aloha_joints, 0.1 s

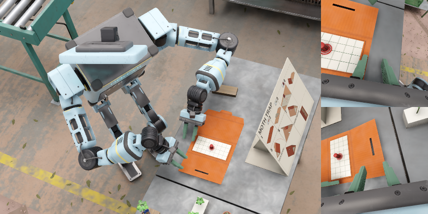R joints 88 17 -50 99 -135 84 29, 607 -19 64, 46 38 -80, 52 -85 -11, 40. L joints 102 51 -84 122 -117 47 17, 500 93 17, 36 -57 -74, -85 -53 0, 34. Torso joints 332. Base. Camera 1449 -441 1787, -54 24 -81, 57 81 -13
[1.785, 0.887, -1.471, 2.127, -2.047, 0.823, 0.296, 0.31, 1.534, 0.303, -0.870, 1.724, -2.352, 1.470, 0.507, 0.37, 0.332, 0.000, 0.000, 0.000]

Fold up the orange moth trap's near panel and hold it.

[1.783, 0.886, -1.473, 2.121, -2.041, 0.822, 0.291, 0.31, 1.458, 0.338, -0.803, 1.664, -2.251, 1.360, 0.444, 0.37, 0.332, 0.000, 0.000, 0.000]
